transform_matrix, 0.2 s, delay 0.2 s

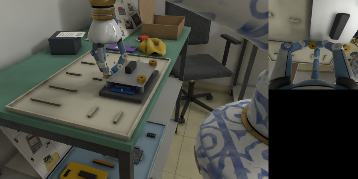R 455 -212 936, -1 0 -100, -80 61 0, 23, tips 0 -22 145, 15 9 142, -6 17 141. Base. Camera 326 355 1208, 8 -86 -51, -100 -9 -1
matrix: -0.606 -0.795 -0.005 0.455 -0.795 0.606 -0.003 -0.212 0.006 0.003 -1.000 0.936; gripper: 0.023; thumb: 0.000 -0.022 0.145; index: 0.015 0.009 0.142; middle: -0.006 0.017 0.141
base: 0.000 0.000 0.000

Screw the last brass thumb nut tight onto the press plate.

matrix: -0.560 -0.827 0.036 0.457 -0.828 0.560 -0.031 -0.212 0.005 -0.047 -0.999 0.966; gripper: 0.030; thumb: 0.000 -0.028 0.145; index: 0.021 0.012 0.144; middle: -0.018 0.019 0.144
